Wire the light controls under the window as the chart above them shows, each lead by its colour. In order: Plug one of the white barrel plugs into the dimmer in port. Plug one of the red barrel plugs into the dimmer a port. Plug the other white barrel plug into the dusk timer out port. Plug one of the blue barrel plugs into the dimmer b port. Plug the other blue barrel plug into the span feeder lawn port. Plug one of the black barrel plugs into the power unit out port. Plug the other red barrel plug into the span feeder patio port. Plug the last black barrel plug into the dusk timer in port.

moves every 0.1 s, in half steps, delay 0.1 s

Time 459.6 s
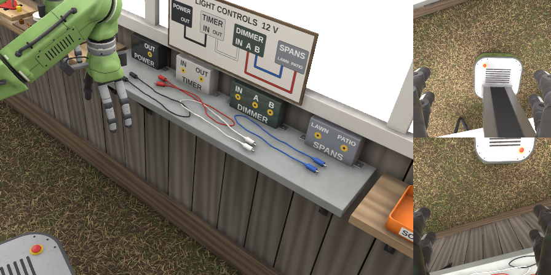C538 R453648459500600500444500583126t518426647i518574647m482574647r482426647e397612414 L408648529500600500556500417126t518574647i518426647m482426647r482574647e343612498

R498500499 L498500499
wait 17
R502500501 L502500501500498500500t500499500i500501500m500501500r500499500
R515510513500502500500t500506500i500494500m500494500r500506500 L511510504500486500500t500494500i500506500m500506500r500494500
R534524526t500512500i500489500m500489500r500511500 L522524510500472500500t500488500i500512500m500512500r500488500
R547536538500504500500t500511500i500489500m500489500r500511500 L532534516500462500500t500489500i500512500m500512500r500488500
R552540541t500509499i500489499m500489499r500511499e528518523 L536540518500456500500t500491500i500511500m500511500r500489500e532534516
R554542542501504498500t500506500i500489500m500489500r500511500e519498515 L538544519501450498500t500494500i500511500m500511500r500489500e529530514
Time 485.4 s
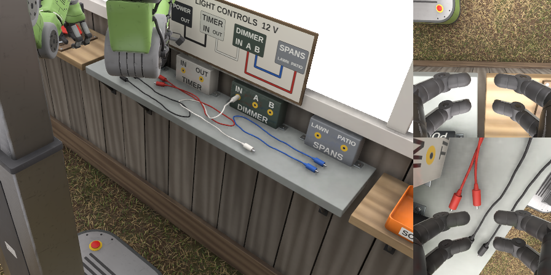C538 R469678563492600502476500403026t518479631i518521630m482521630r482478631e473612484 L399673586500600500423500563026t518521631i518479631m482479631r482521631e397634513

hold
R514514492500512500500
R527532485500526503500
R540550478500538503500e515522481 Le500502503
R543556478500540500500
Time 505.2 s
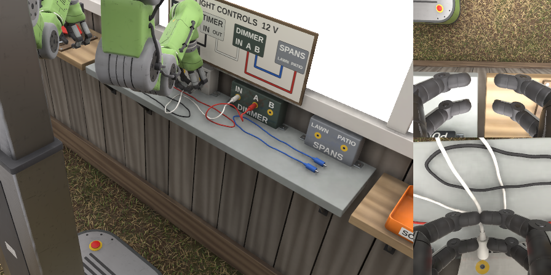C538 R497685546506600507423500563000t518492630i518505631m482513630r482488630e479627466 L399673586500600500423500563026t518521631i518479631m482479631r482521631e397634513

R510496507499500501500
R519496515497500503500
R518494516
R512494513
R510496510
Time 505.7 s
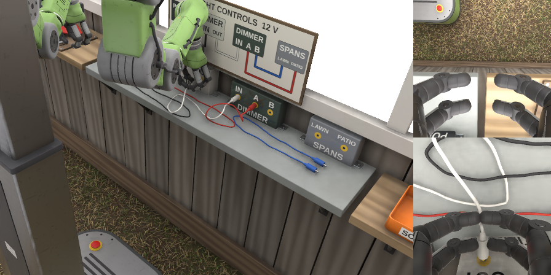C538 R500684549504600505423500563000t518492630i518505631m482513630r482488630e480626470 L399673586500600500423500563026t518521631i518479631m482479631r482521631e397634513

R512494513
R514494514
R517492517
R517492517
Rr500524483
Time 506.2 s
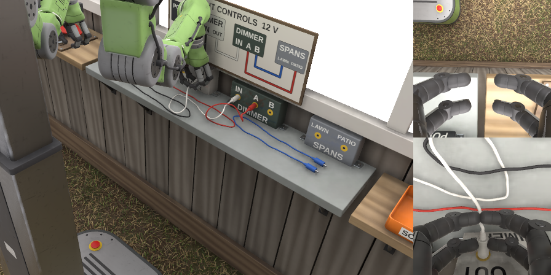C538 R502684551504600504423500563000t518492630i518505631m482513630r482488630e481625473 L398673586500600500423500563026t518521631i518479631m482479631r482521631e397634513

R507494504
R503496500
R500496497m500475483
R499496496
R497496494
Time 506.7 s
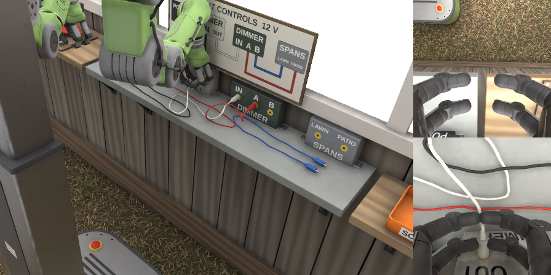C538 R502684551504600505422500563000t518492630i518505631m482513630r482488630e481625473 L399673586500600500423500563026t518521631i518479631m482479631r482521631e397634513

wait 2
Ri500475480
Ri500476480
R499498496t500510492i500484487m500482488r500517488
Rt500497497i500502496m500496496r500503496
Rt500488501i500515500m500507500r500492500
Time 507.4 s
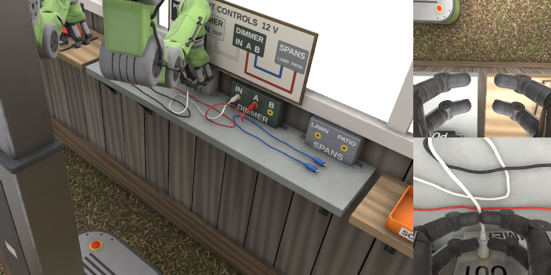C538 R502684551504600505422500563000t518491630i518505630m482513630r482489630e481625472 L399673586500600500423500563026t518521631i518479631m482479631r482521631e397634513

Rt500487502i500518501m500509501r500490501
Rt500489502i500516502m500509501r500489502
Rt500496500i500507501m500505501r500494501
Rm500501500r500499500
Rt500501500
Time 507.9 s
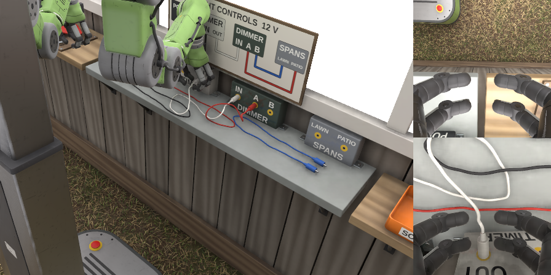C538 R501684550504600505423500563027t518478631i518522630m482522631r482478631e481625472 L399673586500600500423500563026t518521631i518479631m482479631r482521631e397634513

Ri500499500
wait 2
R497482494
R495466486
R499458465500508500500
R510464441500516500500
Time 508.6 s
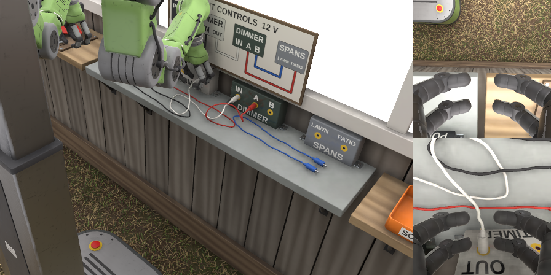C538 R501681550504600505423500563026t518479631i518521631m482521631r482479631e481625471 L399673586500600500423500563026t518521631i518479631m482479631r482521631e397634513

R536478424500528500500
R560494418500538500500
R573502417499544501500
R575502417497546500500
R575502417499544499500
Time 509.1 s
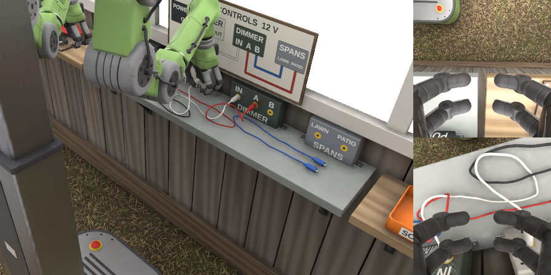C538 R509676534505600505438499579026t518479631i518521631m482521631r482479631e481627458 L399673586500600500423500563026t518521631i518479631m482479631r482521631e397634513

R575502417499544499500
R575502417499544499500e502500470
R577502418499544499500e505498476
R580502418499544499500e506500483
R581502420499544499500e512502489
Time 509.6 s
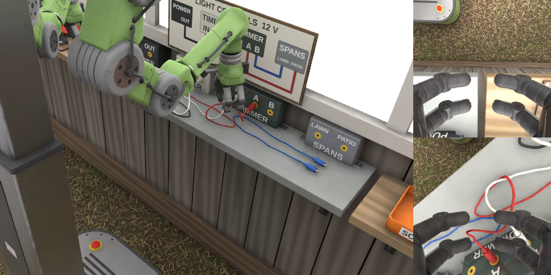C538 R530676511507600503476499597026t518479631i518521631m482521631r482479631e481628448 L399673586500600500423500563026t518521631i518479631m482479631r482521631e397634513

R581502423499544499500e516500493
R580502424499544499500e520498498
R582502424497544497500
R582502424497544497500
R584502426499544499500
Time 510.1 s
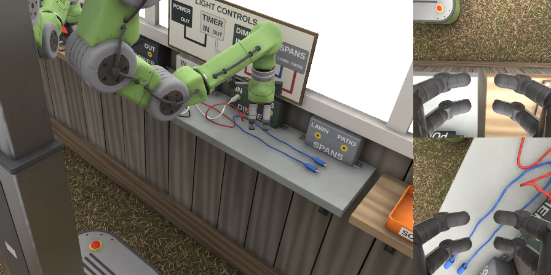C538 R551677492507600500515499599026t518479631i518521631m482521631r482479631e485628447 L399673586500600500423500563026t518521631i518479631m482479631r482521631e397634513

R584500428499542499500
R585500430499542499500
R586500431499542499500
R585500438499540499500
R578500448499536499500
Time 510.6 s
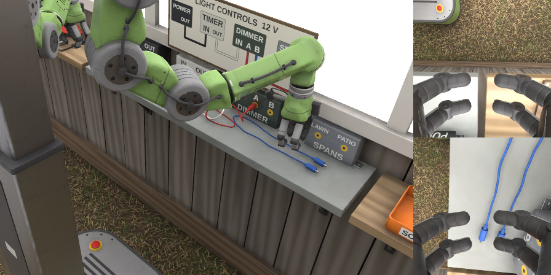C538 R571678475506600497548500588026t518479631i518521631m482521631r482479631e498627447 L399673586500600500423500563026t518521631i518479631m482479631r482521631e397634513

R563498465499528499500
R549498478500518497500
R526498489500510497500
hold
hold
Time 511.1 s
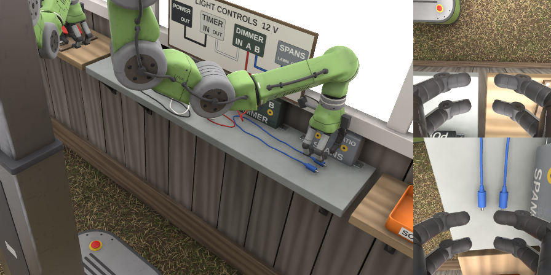C538 R588678465505600495569500573026t518479631i518521631m482521631r482479631e510624448 L399673586500600500423500563026t518521631i518479631m482479631r482521631e397634513

hold
hold
hold
R499500501
hold
R497498500
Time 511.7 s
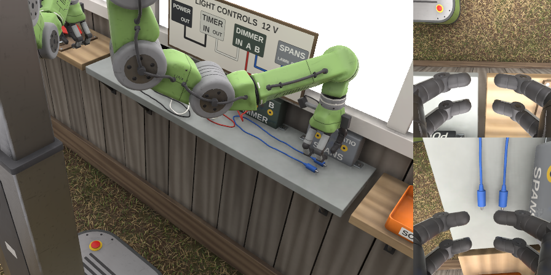C538 R588678465506600494569500573026t518479631i518521631m482521631r482479631e510624448 L399673586500600500423500563026t518521631i518479631m482479631r482521631e397634513

hold
hold
hold
R488514508e491518503
R477528516e484524504
R465544525e474526505
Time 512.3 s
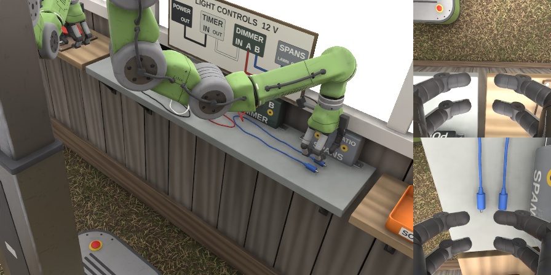C538 R586680466506600494569500573026t518479631i518521631m482521631r482479631e510625448 L399673586500600500423500563026t518521631i518479631m482479631r482521631e397634513

R465548527499500499500e472520505
R471550522
R481540512500502500500
R487526501501506499500
R488518490501510499500
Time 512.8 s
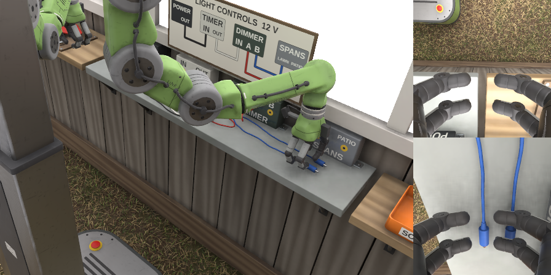C538 R580691472506600493570501572026t518479631i518521631m482521631r482479631e504631449 L399673586500600500423500563026t518521631i518479631m482479631r482521631e397635513

R483510483500512500500
R481506480500514500500
R489508488500510500500
R497512497
R501510501500502500500
